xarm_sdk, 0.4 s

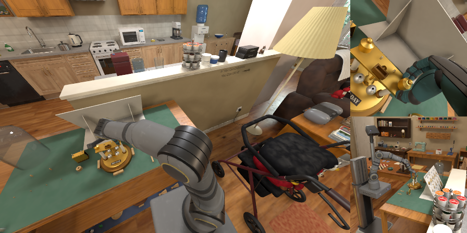R 455 270 164, -1 -1 -100, 100 8 -1, 27, tips 13 19 105, 20 59 105, 6 60 105. Base. Camera 16 129 660, 68 -27 -68, -37 -93 0
arm.set_servo_cartesian([454.8, 270.3, 164.2, -179.3, 0.3, 94.7])
arm.set_gripper_position(289)
arm.move_thumb(13.3, 19.4, 104.7)
arm.move_index(20.0, 59.2, 105.1)
arm.move_middle(5.8, 59.6, 105.2)
base.move(0.0, 0.0, 0.0)

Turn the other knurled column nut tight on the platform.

arm.set_servo_cartesian([456.2, 269.3, 165.3, -179.7, 0.1, 144.3])
arm.move_thumb(13.4, 19.2, 104.7)
arm.move_index(20.0, 58.9, 105.0)
arm.move_middle(5.8, 59.7, 105.2)
base.move(0.0, -0.1, 0.0)
